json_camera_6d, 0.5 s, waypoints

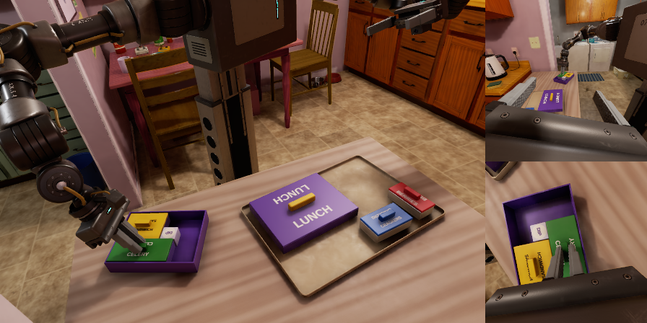R -231 181 652, 51 71 49, -8 61 -79, 11. L 355 -325 720, -88 44 -20, -34 -26 90, 110. Camera 562, -12 -79 -60
{"right": {"position": [-0.231, 0.181, 0.652], "rotation": [0.858, -0.363, -0.363, -0.076, 0.609, -0.790], "gripper": 0.011}, "left": {"position": [0.355, -0.325, 0.720], "rotation": [-0.342, -0.860, -0.378, -0.341, -0.262, 0.903], "gripper": 0.110}}

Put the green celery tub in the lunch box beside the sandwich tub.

{"right": {"position": [-0.230, 0.184, 0.654], "rotation": [0.859, -0.363, -0.361, -0.075, 0.608, -0.790], "gripper": 0.000}, "left": {"position": [0.355, -0.325, 0.720], "rotation": [-0.342, -0.860, -0.378, -0.341, -0.262, 0.903], "gripper": 0.110}}
